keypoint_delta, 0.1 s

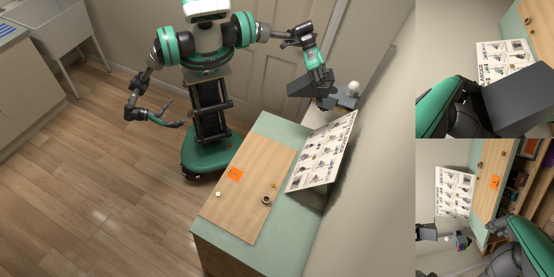R -191 961 866, 86 -16 48, 46 65 -60, 96, tips 15 -12 123, 21 106 124, 4 106 125, -13 107 122, -28 104 102. L 453 843 939, 49 87 -7, 11 2 99, 74, tips 14 -4 126, 21 -95 127, 4 -91 125, -12 -92 122, -27 -95 107. Base. Camera 2064, -3 81 59, 100 4 0

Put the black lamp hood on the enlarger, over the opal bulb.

R500500500t500500500i500500500 L524492532501500479496501510t501468498i499516501m500511499r500506500l500500500 B500500500
